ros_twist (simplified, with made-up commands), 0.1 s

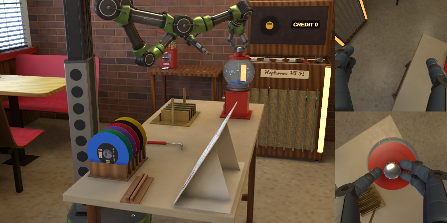R 759 62 392, 22 26 -94, 77 -64 0, 32, tips 0 -25 145, 12 24 146, -12 24 146. L 599 503 312, 74 10 -67, 14 -99 0, 126, tips 0 74 145, 12 -72 147, -12 -72 147. Base. Camera 420 -2177 690, -3 96 -28, 100 2 -2

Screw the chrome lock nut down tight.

right_twist: {linear: {x: 0.000, y: 0.000, z: 0.000}, angular: {x: 0.00, y: 0.00, z: 0.00}}
right_gripper: {position: 0.029}
right_thumb: {thumb_x: 0.000, thumb_y: 0.040, thumb_z: 0.000}
right_index: {index_x: 0.000, index_y: -0.023, index_z: 0.001}
right_middle: {middle_x: 0.000, middle_y: -0.032, middle_z: 0.001}
left_twist: {linear: {x: 0.000, y: 0.000, z: 0.000}, angular: {x: 0.00, y: 0.00, z: 0.00}}
left_gripper: {position: 0.126}
left_thumb: {thumb_x: 0.000, thumb_y: 0.000, thumb_z: 0.000}
left_index: {index_x: 0.000, index_y: 0.000, index_z: 0.000}
left_middle: {middle_x: 0.000, middle_y: 0.000, middle_z: 0.000}
cmd_vel: {linear: {x: 0.000, y: 0.000}, angular: {z: 0.00}}
